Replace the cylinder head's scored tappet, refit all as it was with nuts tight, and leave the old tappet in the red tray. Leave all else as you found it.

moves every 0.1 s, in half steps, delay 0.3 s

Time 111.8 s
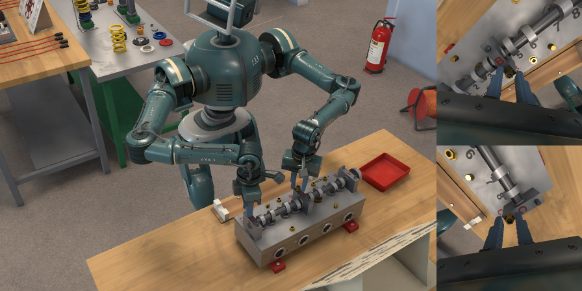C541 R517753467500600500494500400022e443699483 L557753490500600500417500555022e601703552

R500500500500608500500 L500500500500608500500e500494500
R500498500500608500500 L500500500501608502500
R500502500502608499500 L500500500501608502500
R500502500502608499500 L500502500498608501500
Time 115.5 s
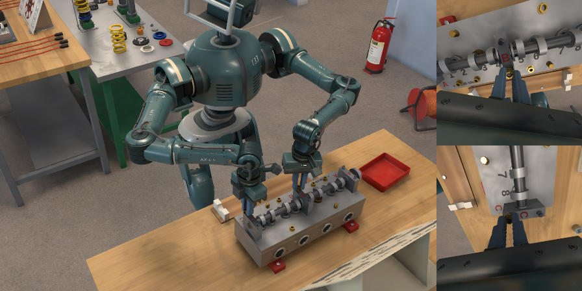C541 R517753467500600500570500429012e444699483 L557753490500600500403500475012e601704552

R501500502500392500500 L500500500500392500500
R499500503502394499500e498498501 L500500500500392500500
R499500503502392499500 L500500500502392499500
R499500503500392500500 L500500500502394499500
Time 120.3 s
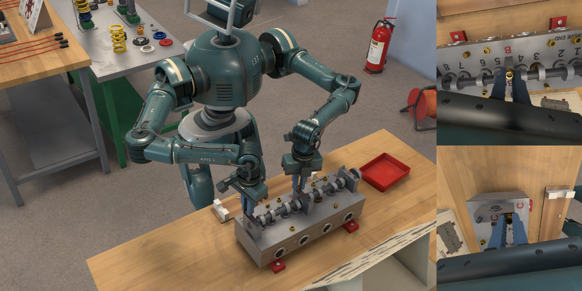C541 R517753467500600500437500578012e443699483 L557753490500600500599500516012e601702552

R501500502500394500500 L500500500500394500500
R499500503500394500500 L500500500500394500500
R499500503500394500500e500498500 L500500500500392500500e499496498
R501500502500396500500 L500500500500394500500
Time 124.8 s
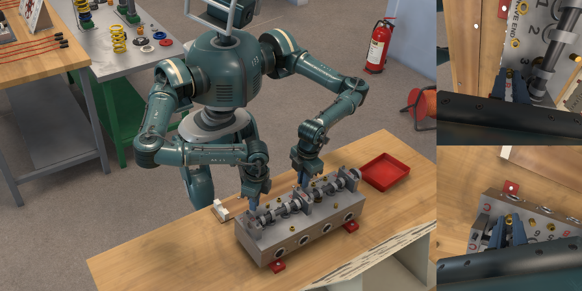C541 R523765480500600500546500589012e448705483 L564765503500600501547501412012e611712561

hold
R498502501500500500513 L500502500500500500513
hold
hold
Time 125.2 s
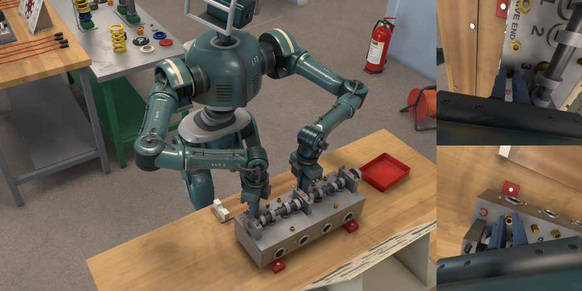C541 R523767479500600500546500589012e448706483 L564767503500600500547501412012e611713561

hold
hold
hold
R500482500500502500500 L500488500
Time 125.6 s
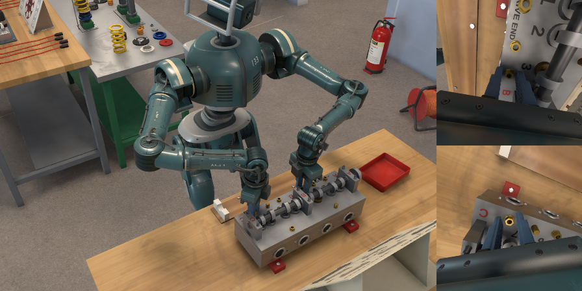C541 R523768480500600500546500589025e448706483 L564768503500600500547501412025e611714561

R500462500500510500500 L500474500
R500440500500540500500 L500458500
R501426497501572502500 L500446500500498500500
R499432492501590502500 L499440498
R499448485500596500540e498472501 L499444496500498500500
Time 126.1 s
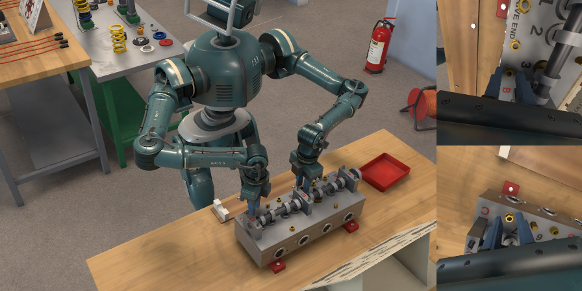C541 R523762480500600500552500586025e448703483 L564764503500600500547500412025e611711561

R497470474500600500540e498480501 L497454486
R494484466500600500540e498488501 L495466474500498500540
R494496462501602502540e498494501 L494480462500498500540
R494498460500604500540 L493490452500498500540
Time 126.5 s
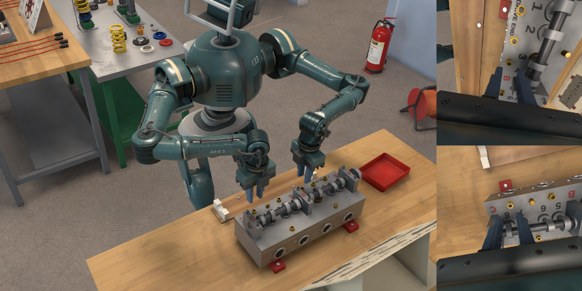C541 R523749477500600500594500535030e448698483 L564752502500600500548500412025e610705560

R494500462500600500538 L491498446500500500540
R494500460500600500500 L490500444500500500540
R495502463500590500500 L492500456499500498537
R498500471500576500500 L496500472
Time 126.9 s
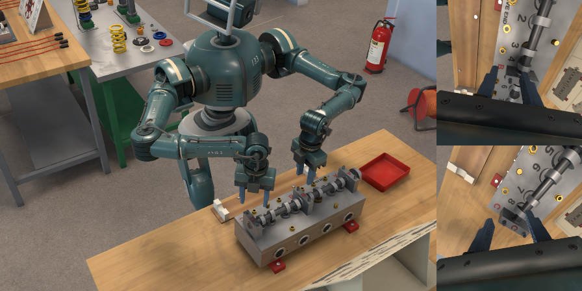C541 R521748469500600500591500460066e447697483 L562748493500600501549501413048e603703553

R498498484500546500500
R500500494 L500500496498500501500
hold
R500500500
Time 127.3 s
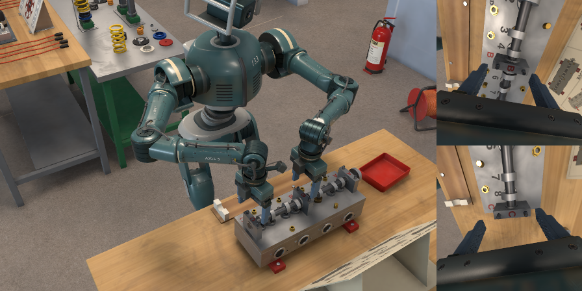C541 R520748462500600500551500414090e448698483 L561748485501600501549500413084e597702549

R500502500e498492501 L500502500
R500512500 L500514500
R500524500 L500526500
R500540500 L500540500
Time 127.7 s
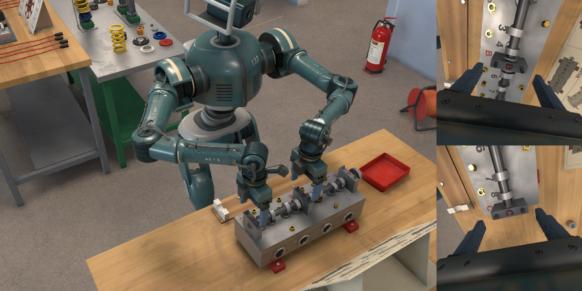C541 R520748461500600500549500413090e448697483 L561748484500600500549500413090e597702550

R500544500 L500544500
R498538501 L501538502e503512503
R500526500 L500526500
R500514500 L500514500
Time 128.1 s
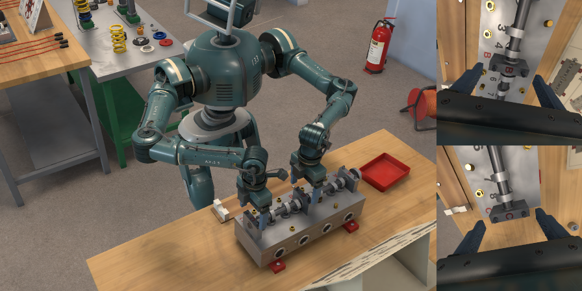C541 R520754461500600500549500413090e448700483 L561755484500600500549500413090e598707550

hold
R500500500
R501500502500500500460 L500498500500500500460
R500500500500500500460 L500498500500500500460
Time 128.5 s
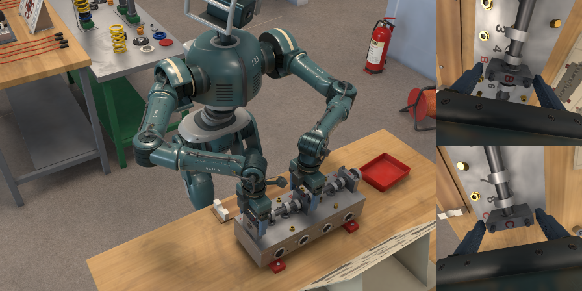C541 R520759461500600500549500413090e448702483 L561759485500600500549500413090e598707550

R500500500500500500460 L500500500500500500460
R500500500500500500460 L500500500500500500460
R500500500500500500490 L500500500500500500490
R500500500500500500490 L500500500500500500490
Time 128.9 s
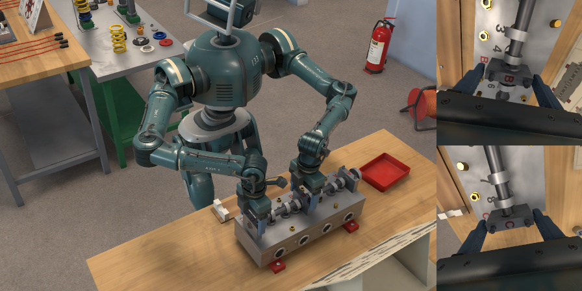C541 R520759461500600500549500413076e448702483 L561759485500600500549500413076e598707550

R500500500500500500490 L500500500500500500490
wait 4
R500482500 L500484500
R500462500500502500500 L500464500
R500444500500504500500 L498444501500502500500
R500436500500506500500 L500436500500506500500
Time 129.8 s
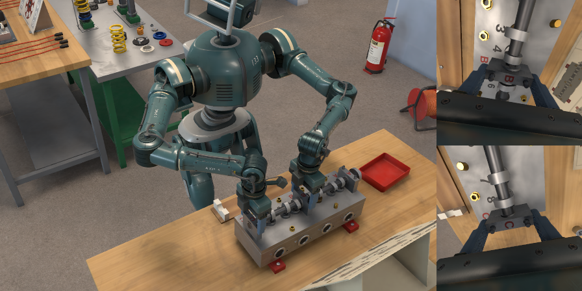C541 R520759462500600500549500413075e448701483 L561759485500600500549500413075e598707550

R502446499500516500500 L501446497500518500500
R505466496501530502500e511478500 L502464495500530500500
R515482490501552502500e517486500 L508482486500554500500
R522492485500572500500e525492499 L513492478500576500500
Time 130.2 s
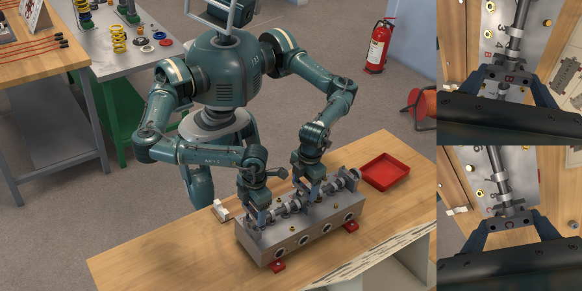C541 R520747461500600500546500411075e448697483 L561747484500600500546500411075e597701550

R527498481500588500500e532494499 L514498474500592500500
R529500481500596500500e538494499 L516500473500598500500
R531500480500602500500 L517500470498600501500
R531504480500602500500 L517506470498600501500
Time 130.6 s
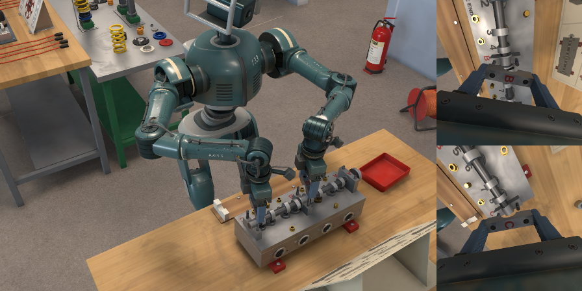C541 R524743459500600500503500400075e454694483 L563744481500600500502500400075e594699548

R531516480500596500500 L516518473498596501500e479500489
R525534482500586500500 L513534478500586500500e479504489
R515556488500554500500 L507554485500552500500
R507572495500522500500 L504572492499522498500
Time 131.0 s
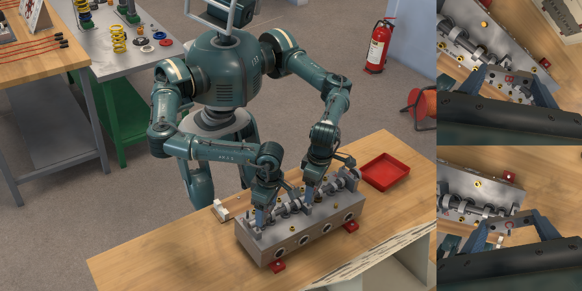C541 R530744455500600500434500425075e462695483 L566745475500600500434500425075e589699545

R502580499 L502580499
R500572500 L500572500
R500554500 L500554500
R500532500 L500532500
